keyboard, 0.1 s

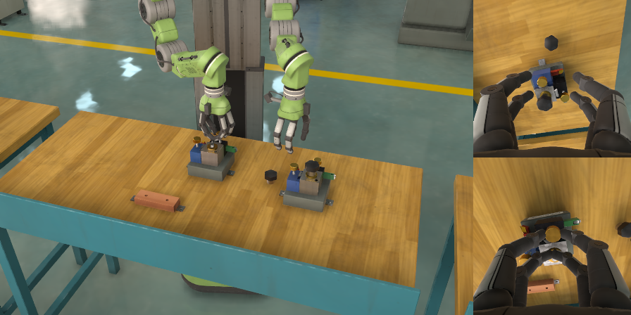R -79 875 1381, 0 100 0, 88 0 -47, 18, tips 18 -15 147, 18 19 147, -18 5 143, -18 -5 142. L 146 816 1249, 0 100 0, 54 0 84, 64, tips 19 40 147, 18 -40 147, -18 -40 147, -18 40 147. Base. Camera 991, -1 57 82, 100 2 0

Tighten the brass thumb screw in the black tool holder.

R> a3 w3 e12 x15
